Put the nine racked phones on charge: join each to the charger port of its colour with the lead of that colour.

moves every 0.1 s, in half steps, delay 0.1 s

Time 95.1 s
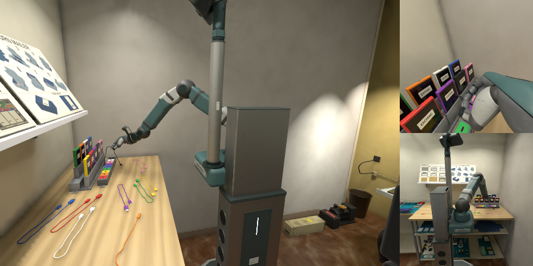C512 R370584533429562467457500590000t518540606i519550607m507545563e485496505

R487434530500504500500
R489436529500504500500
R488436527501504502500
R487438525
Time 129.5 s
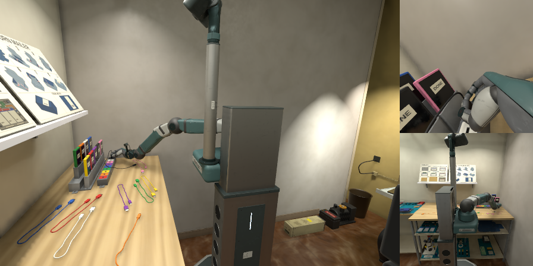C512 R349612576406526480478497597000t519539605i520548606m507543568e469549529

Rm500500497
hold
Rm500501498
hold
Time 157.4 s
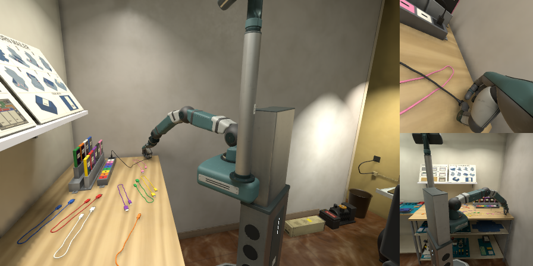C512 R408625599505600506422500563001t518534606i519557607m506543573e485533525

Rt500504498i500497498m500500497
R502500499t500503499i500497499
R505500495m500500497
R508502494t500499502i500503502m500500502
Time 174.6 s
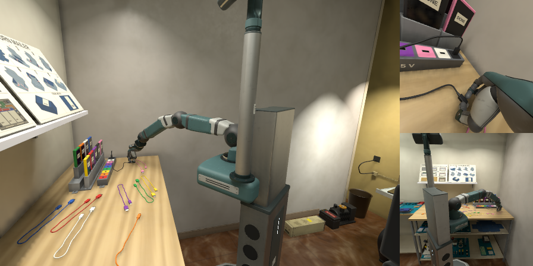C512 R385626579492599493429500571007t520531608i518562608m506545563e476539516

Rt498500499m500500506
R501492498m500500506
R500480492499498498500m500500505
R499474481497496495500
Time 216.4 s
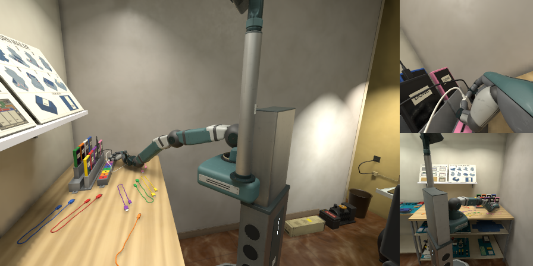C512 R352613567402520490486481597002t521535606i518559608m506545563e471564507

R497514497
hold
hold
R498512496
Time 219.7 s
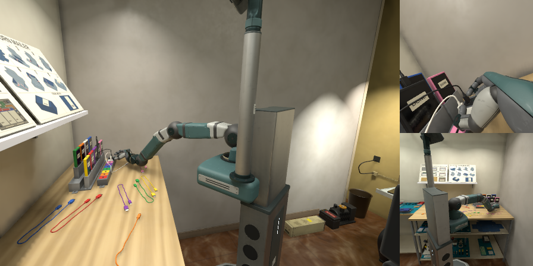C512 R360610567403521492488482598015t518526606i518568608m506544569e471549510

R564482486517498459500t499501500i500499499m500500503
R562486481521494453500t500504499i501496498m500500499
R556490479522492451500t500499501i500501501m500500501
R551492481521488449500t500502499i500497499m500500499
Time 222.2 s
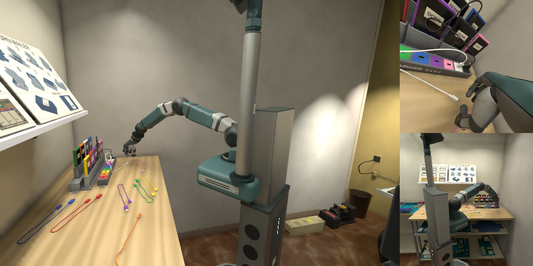C512 R386614568506600506411503546012t517528606i518566608m506543574e476524510

R487540501506486493500
R493522499503492497500
R497506499502496499500
R500500500
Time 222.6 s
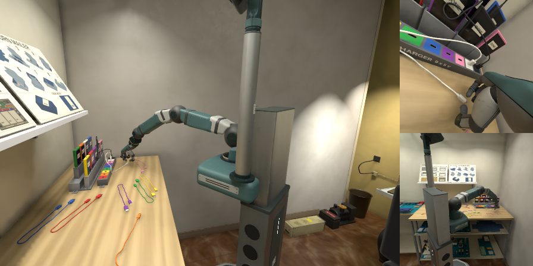C512 R384621568510599511408505538012t517528606i518566608m506543574e474531511

hold
hold
hold
R485504505t500505500i500495500
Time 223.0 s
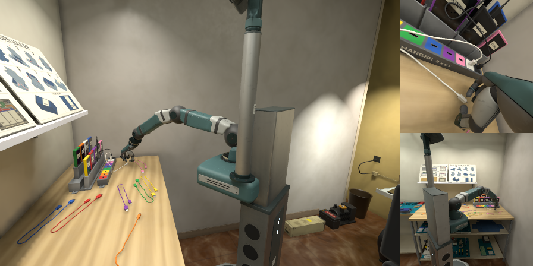C512 R384621568510599511407505537012t517528606i518566608m506543574e474531511

R469512510
R474520510i500495500
R486518504i500495500
R494510501t500501500
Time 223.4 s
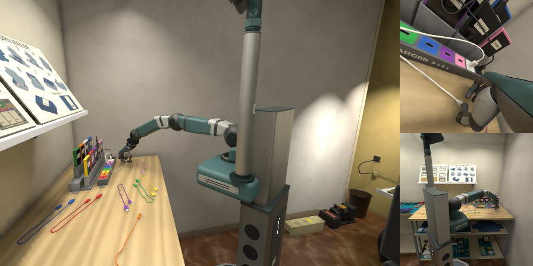C512 R379624570510599511407506537004t517533606i518560608m507543574e472542511

Rt500501500i500497500
R500506500t500503500i500499500
R500506500t501500500i500498500
Rt501502499i501496498m500500498
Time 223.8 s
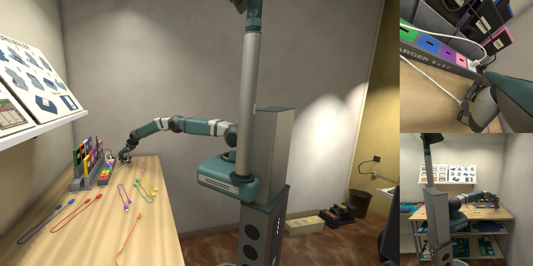C512 R378625570510599511407505537000t517535606i518558608m507543574e472544511

R500506500t501502499i501496498m500500497
R504504500m500500497
R508502499t500501501i500503501m500500502
R508502499t499499502i499503502m500500502
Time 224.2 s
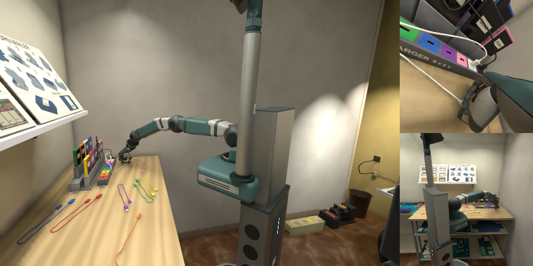C512 R379625569510599511407505537000t518537604i519554606m507543571e472543511

R508504499t499498503
R508506499m500500501
Rt500497504
R506508499
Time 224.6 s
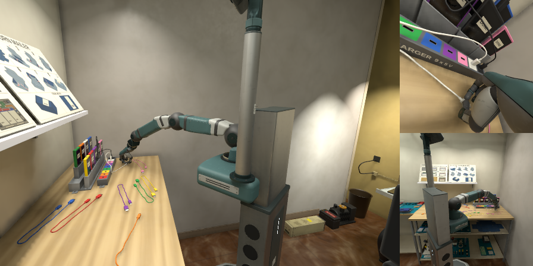C512 R380625569510599511407505537000t517538605i518557608m507543574e473540511

R506508499t500497504
R504510500
hold
hold
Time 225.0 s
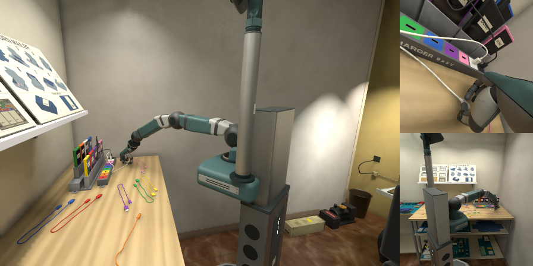C512 R381626569510599511407505537002t517534609i518558608m507543574e473539511

Rt500502499
hold
Ri500500499
Rt501503498
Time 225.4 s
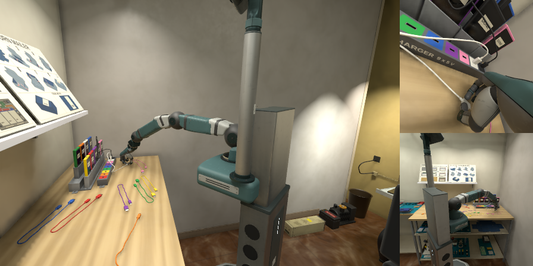C512 R381626569510599511407505537002t517534609i518558608m507543574e473539511

Rt501503497i501498499m500500499
R503504501m500500498
Rt500502498m500500497
R502506499
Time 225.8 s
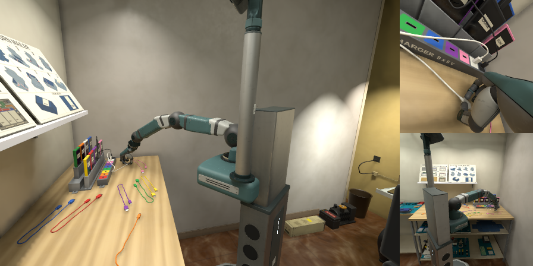C512 R381626569510599511407505537001t518534607i519558608m507543572e473539511

R502508499
R502508499
R500506500
R500506500
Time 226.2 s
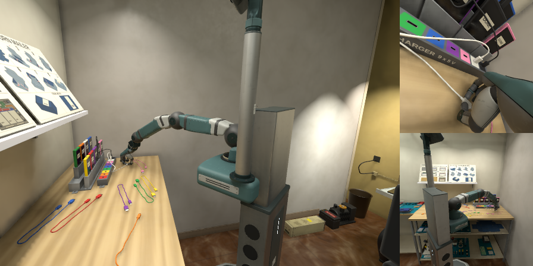C512 R381627569510599511407505537001t517534607i519557607m507543571e473539511

Rt500501500i500499500
Rt500501500i500500501
Rt500499500i500502500
hold
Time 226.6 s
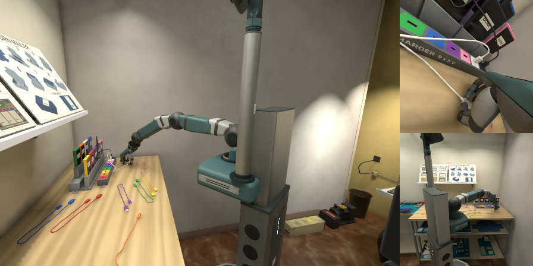C512 R381627569510599511407505537002t517533607i519557607m507543571e473539511

hold
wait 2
R500506500
Rt501501499i499502501m500500503
Rt500504498i499499500m500500502
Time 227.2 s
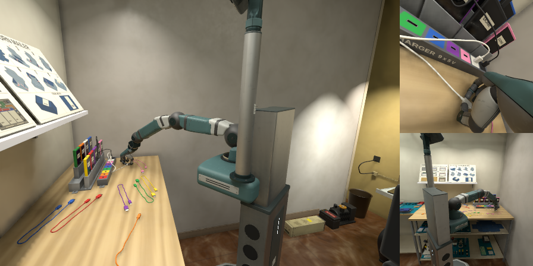C512 R382627569510599511407505537003t517533607i519558606m507543572e473539511

Rt501505498i500498500m500500498
hold
hold
Rm500500497
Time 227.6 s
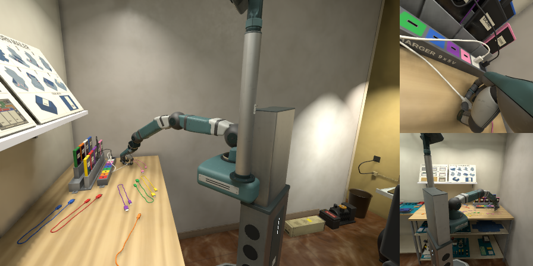C512 R381627569510599511407505537001t518534606i519558606m507543570e473539511

Rm500500497
Rm500500497
Rm500500497
Rt500505498i500496499m500500497
Rt501510495i501493497m500501498
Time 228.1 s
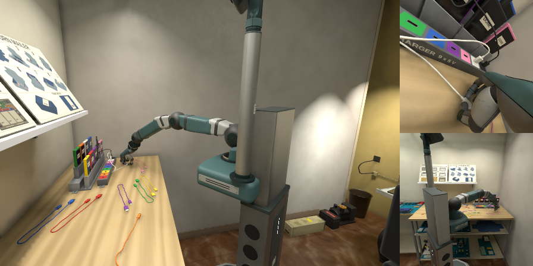C512 R381627569510599511407505537001t518534606i519558606m507543566e473539511

R501504502t501514493i502489495
R501502502i502489494m500501499
Ri502488494m500501499
Rt501514492
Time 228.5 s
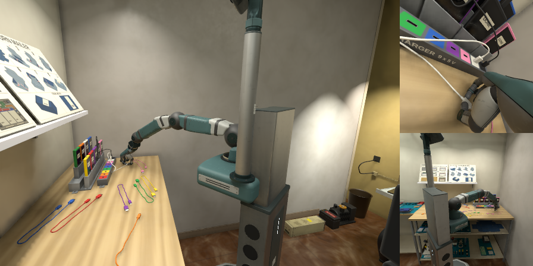C512 R381627569510599511407505537001t518535607i519558606m507545564e473539511

Rm500500499
hold
hold
R502504499508492503500t501511494i502491495
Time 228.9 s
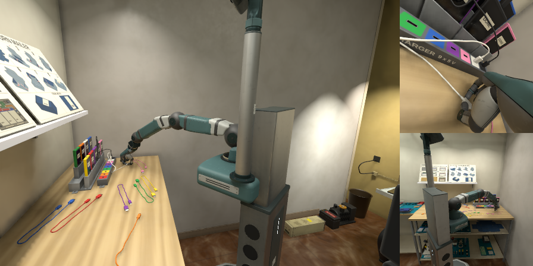C512 R381627569510599511407505537002t518535607i519558607m507545563e473539511

R500502500518482505500t500508496i501493497
R499502498522474501500t500506497i501495498
R499502498527468497500t500505498i500496499
R500502500529466496500t500503499i500497499
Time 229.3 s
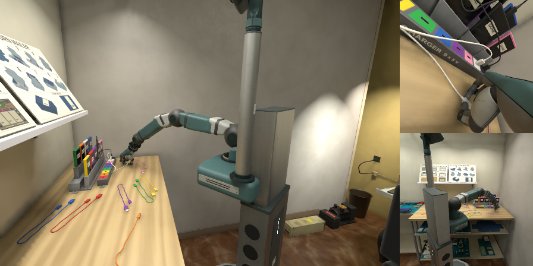C512 R381627569506597525403500524002t517535606i519558607m507545563e473534510

R500502500529468496500i500498499
R500504500524474496500t500502499m500500502
R499504498519482498500
R500504500511490500500t500501500m500499503
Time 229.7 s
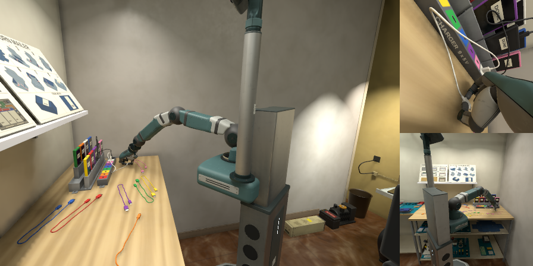C512 R381627570502591542400500505002t517535606i518558607m507545563e473532509

R500502500i500499500m500499503
Rm500499503
hold
Rm500500502
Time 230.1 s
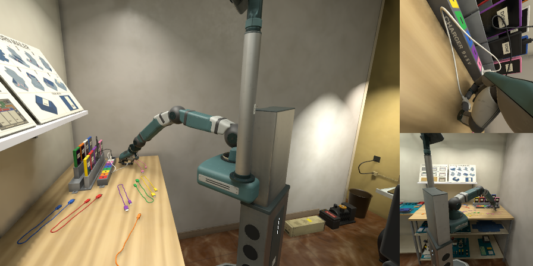C512 R381627570500588547400500500001t517534606i518558607m507544567e473531509

hold
hold
Rt500504499i501495498m500500501
Rt501509496i502491495m499500500
Rt502514493i503487492m500501498
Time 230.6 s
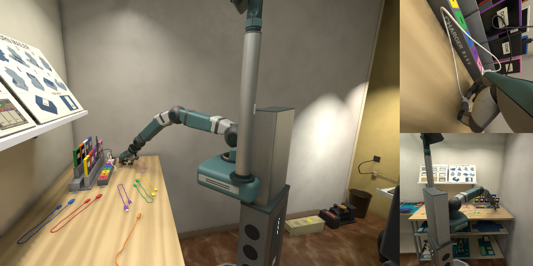C512 R381627570500588547400500500001t517535606i519558607m507543569e473531509

Rm500500497
Rm500500497
Rm500500497
hold
hold
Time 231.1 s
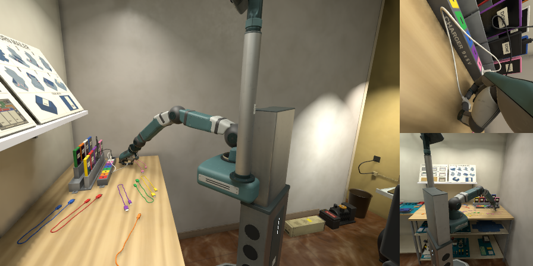C512 R381627570500588547400500500001t517535606i518558607m506544565e473531509

R500478500i503487492m500501498
R501454502
R500432504496506506500
R501428508491516513500
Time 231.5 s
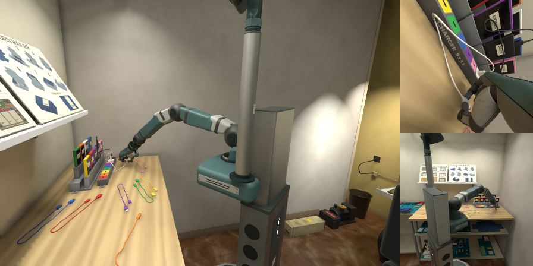C512 R381618570499589546400498502001t517535607i518557607m506545563e474525508

R502432514485526520500
R505438520479532527500
R505444522476536530500
R504448524477536532500
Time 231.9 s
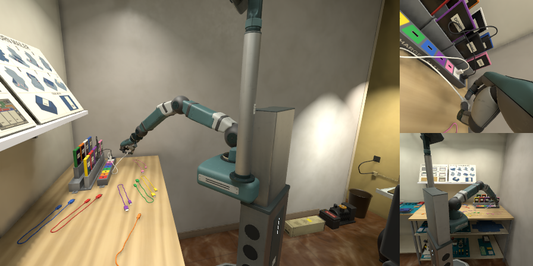C512 R381606573493593536404484522001t518535607i519557607m506545563e477518508

R504452524475536533500
R505452522475534533500
R508450523476532535500
R508452523474532536500
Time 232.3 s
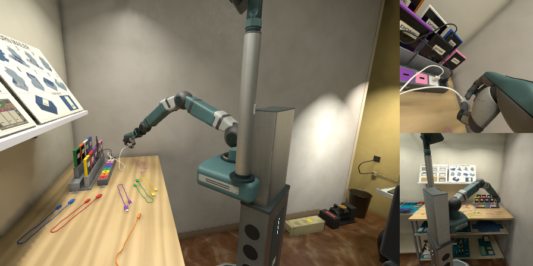C512 R382595577477595522419469550001t518535607i519557607m506545563e481512509

R508454523474532536500
R508454523474530536500
R508452523473528538500
R508452523473528538500
